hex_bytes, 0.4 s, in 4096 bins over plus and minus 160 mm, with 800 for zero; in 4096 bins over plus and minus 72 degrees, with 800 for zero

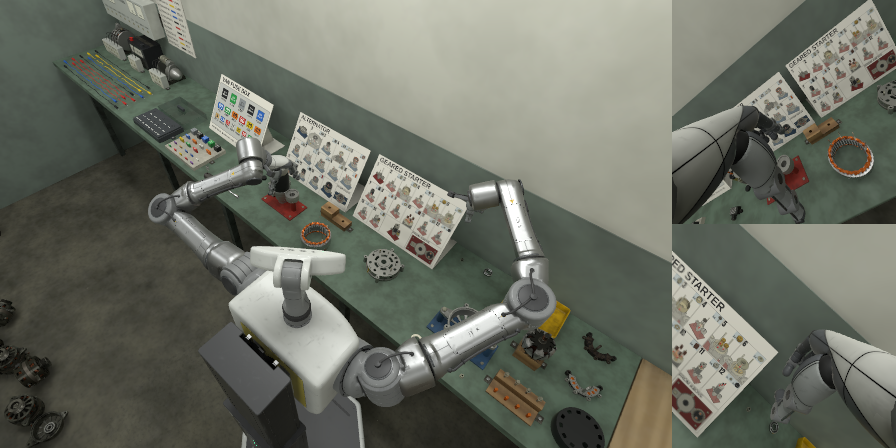R 479 958 879, 2 100 4, 51 -4 86, 11, tips 16 31 123, 18 70 124, 7 47 80, -11 44 71. L -174 949 1011, 0 100 0, -66 0 -75, 104, tips 9 10 133, 25 -112 135, 6 -113 135, -11 -113 131. Base. Camera 1254, 1 76 66, 100 -2 0

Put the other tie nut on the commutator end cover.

800800800800800800E3780080080080080080080080080080080080080080080080080080000080080080080080080080080080080080080082A6D77FF
